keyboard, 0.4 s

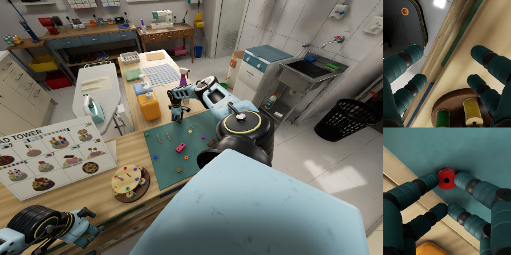R -93 657 608, 0 100 0, -27 0 -96, 14, tips 19 -15 131, 19 15 131, -19 7 128, -19 -6 128. L -374 607 16, 0 100 0, -78 1 62, 48, tips 19 32 131, 19 -32 131, -19 -32 131, -19 32 131. Base. Head -60 50. Camera 683, 0 77 63, 100 0 0

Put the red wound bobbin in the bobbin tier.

R> a39 r30 s59 e1 x14 L> x1
